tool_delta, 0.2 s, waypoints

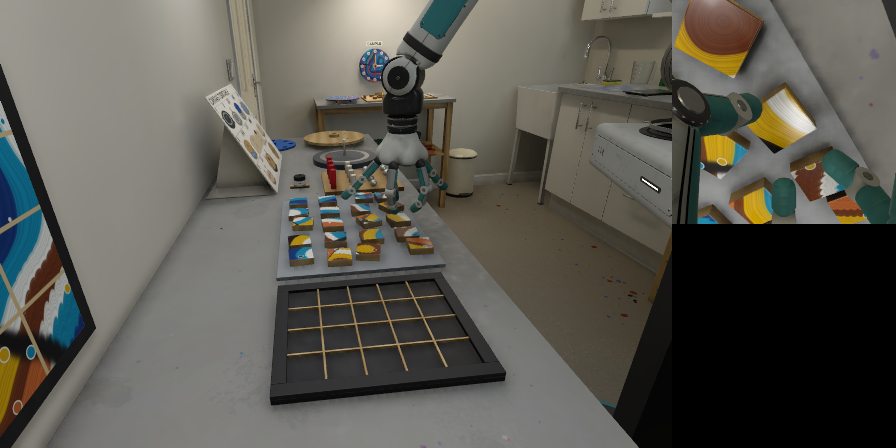R 125 305 779, 0 100 0, 16 0 -99, 56, tips 0 -36 147, 111 -36 131, 21 29 147, -21 29 147, -111 -36 131. Camera 364, -2 41 91, 100 4 0

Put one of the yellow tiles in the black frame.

R500499510500500499500t500500500i503499497m500500500r500500500l497499497
